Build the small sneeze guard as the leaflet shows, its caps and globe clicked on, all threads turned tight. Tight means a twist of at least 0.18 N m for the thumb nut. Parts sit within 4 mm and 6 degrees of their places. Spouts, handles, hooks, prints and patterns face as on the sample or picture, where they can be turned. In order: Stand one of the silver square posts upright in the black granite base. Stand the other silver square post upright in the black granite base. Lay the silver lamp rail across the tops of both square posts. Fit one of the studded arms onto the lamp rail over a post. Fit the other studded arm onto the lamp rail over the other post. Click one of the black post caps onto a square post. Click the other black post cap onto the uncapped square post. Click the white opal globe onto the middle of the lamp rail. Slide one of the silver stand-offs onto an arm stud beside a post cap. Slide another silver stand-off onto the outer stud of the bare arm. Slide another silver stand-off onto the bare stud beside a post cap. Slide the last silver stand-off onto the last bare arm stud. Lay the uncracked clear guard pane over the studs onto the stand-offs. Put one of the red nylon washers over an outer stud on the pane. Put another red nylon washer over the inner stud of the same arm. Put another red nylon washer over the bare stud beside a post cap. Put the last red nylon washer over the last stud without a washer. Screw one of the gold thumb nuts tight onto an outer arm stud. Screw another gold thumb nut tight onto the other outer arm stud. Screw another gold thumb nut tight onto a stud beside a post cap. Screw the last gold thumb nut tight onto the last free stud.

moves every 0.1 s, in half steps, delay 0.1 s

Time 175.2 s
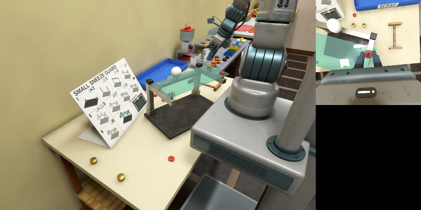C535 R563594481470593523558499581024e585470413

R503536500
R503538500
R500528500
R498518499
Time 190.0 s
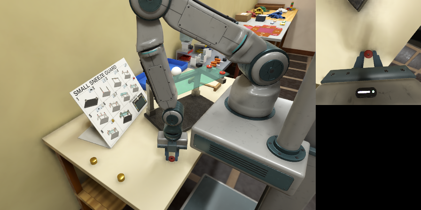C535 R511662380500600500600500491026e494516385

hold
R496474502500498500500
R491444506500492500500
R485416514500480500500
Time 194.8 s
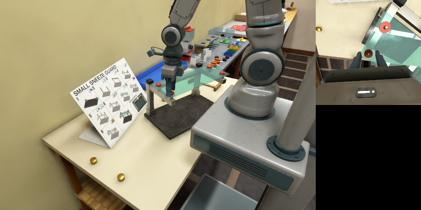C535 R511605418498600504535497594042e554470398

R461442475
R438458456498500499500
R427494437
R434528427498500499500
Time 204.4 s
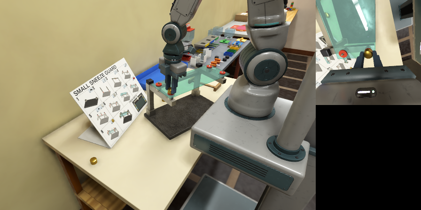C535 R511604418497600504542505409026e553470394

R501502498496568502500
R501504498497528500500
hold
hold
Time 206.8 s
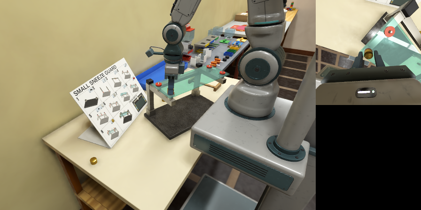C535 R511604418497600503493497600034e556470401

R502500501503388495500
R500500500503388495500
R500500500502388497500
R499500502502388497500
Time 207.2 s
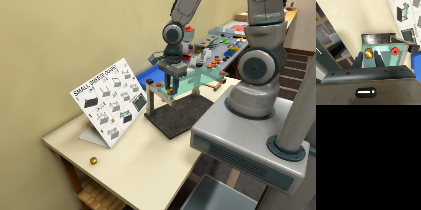C535 R511604418498600503423497564034e557470403

R500500500504388498500
R500500500504388498500
R500500500503390495500e508504520
R500500500503390495500
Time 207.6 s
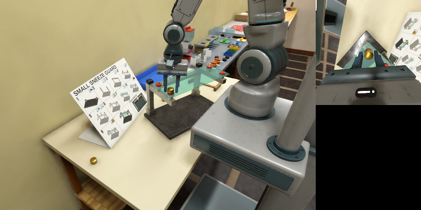C535 R511604418498600503400498500034e558470405

R499500502502396497500
R500500500501432498500
R500500500501472498500
hold
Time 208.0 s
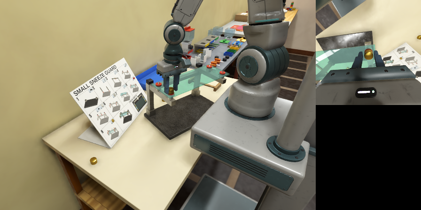C535 R511604418498600503417500444034e559471409

R500500500500500500467
hold
R502500501
hold
R502500501499508502500
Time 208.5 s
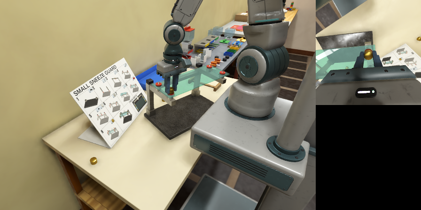C535 R511604418498600503418500443025e559471409

R500500500499546502500
R500500500498586503500
R500500500498606503500
R502500501497610505500
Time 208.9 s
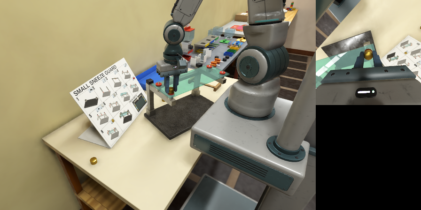C535 R511604418498600503402499480025e558471407

R502500501497612505500
R500500500498612503500
R500500500498612503500
R500498500498612503500
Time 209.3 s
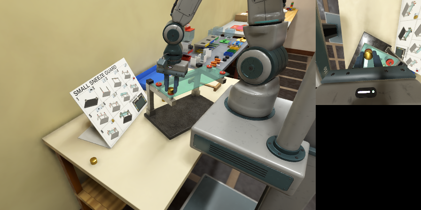C535 R511604418498600503412497547025e557470404

R502498501498612503500
R503500500498612503500
R503500500498612503500
R501498498498612503500
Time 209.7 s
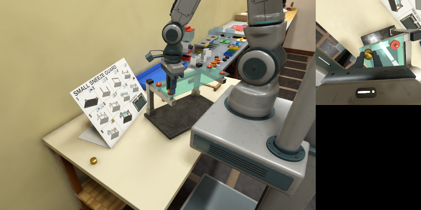C535 R511604418498600502473497596025e556470402

R501498498498612503500
R501498498498612503500
R503498500498612503500
R503498500498610503500
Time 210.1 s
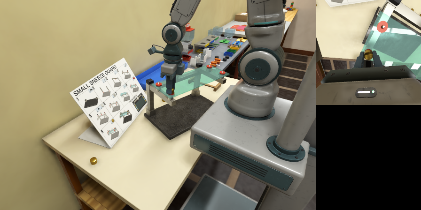C535 R511604418498600503558499581025e555470399

R502500497498610503500
R502500497498612503500
R502498497496612502500
R501498498496612502500
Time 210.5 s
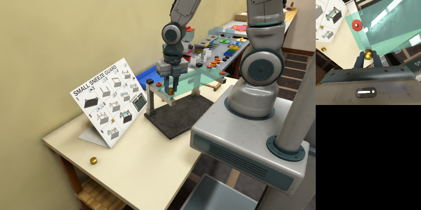C535 R511604418497600503599502516025e554470397

R501498498496612502500
R501500498495612504500
R501500498495612504500
R501500498495612504500
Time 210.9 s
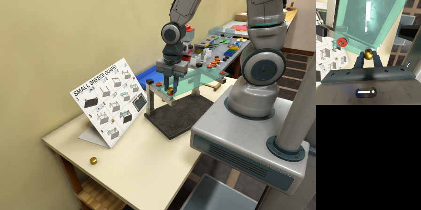C535 R511604418498600503580504440025e553470395

R501500498495612504500
R501500498495604504500
R501500498496566502500
R501500498497526500500
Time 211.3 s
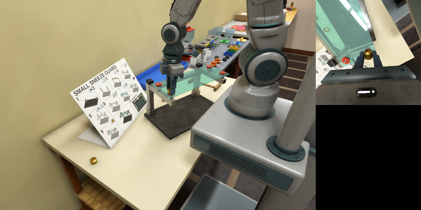C535 R511604418498600504518504402025e553470393

hold
hold
R501500498500500500510
R501500498498500499509
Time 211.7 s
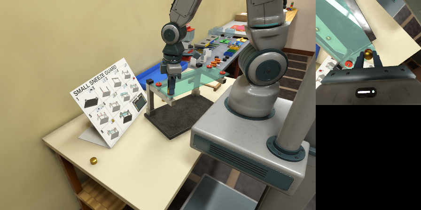C535 R511604418498600504513504401028e553470393

R498500499498492499500
R499500502500456500500
R500500500501416498500
R500498500502394497500
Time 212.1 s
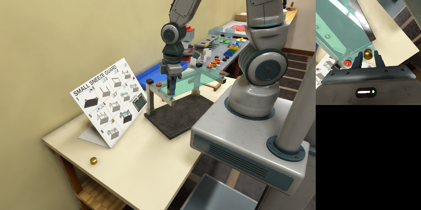C535 R511604418498600503525504403034e553470394

R500498500503388495500
R500500500504388498500
R500500500504388498500
R500500500502388497500
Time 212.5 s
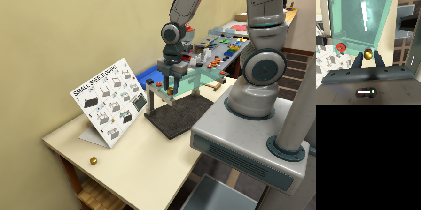C535 R511604418497600503590504457034e554470396

R500500500503388495500
R500500500503388495500
R502500501503388495500
R502500501502388497500
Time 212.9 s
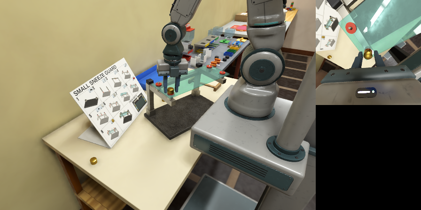C535 R511604418498600503597501525034e555470398

R500500500502388497500
R500500500504388498500
R500500500505388496500
R500500500503388495500
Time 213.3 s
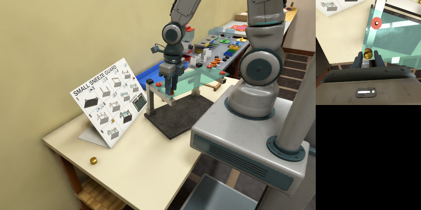C535 R511604418498600503550499587034e555470400

R500500500503388495500
R500500503502388497500
R502500501502388497500
R500500500503388495500
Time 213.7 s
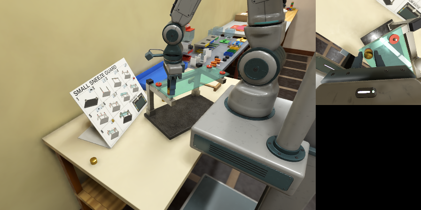C535 R511604418498600503473496596034e556470402

R500500500503388495500
R500500500502388497500
R500500500502390497500
R500500500504390498500
